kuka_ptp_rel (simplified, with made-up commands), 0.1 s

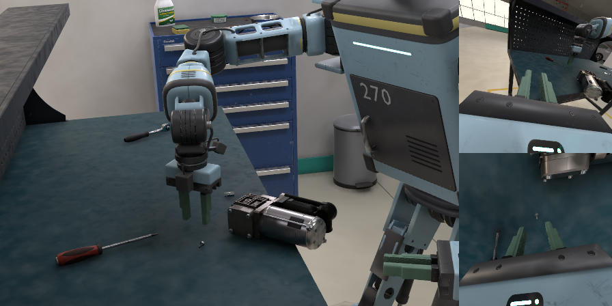R joints 106 30 -107 89 -92 74 -151, 513 -164 79, -2 -3 -100, -50 87 -2, 40. L joints 22 85 -53 114 -129 -41 6, 403 316 143, 72 -70 0, -70 -72 -1, 18. Torso joints 467. Base. Camera 1089 1013 697, -46 -82 -34, -86 51 -5

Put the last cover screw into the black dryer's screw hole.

R: PTP_REL {A1 -0.88, A2 -0.48, A3 -0.24, A4 -0.83, A5 -0.54, A6 -0.69, A7 -0.37}
